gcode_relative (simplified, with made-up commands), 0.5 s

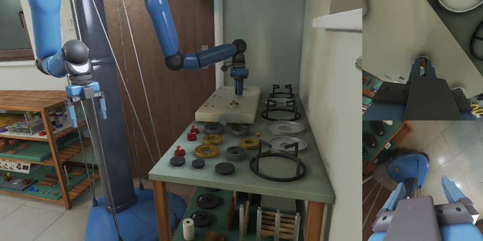R 215 -220 129, 0 0 -100, 0 -100 0, 94. L 295 541 78, 0 0 -100, 88 -48 0, 15. Base. Camera 1044 -543 384, -70 63 -32, 68 73 -7

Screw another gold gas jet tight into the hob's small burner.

T2 G91 G1 X0.3 Y0.3 Z0.9 A0.0 B-0.1 C-56.6 S0.0
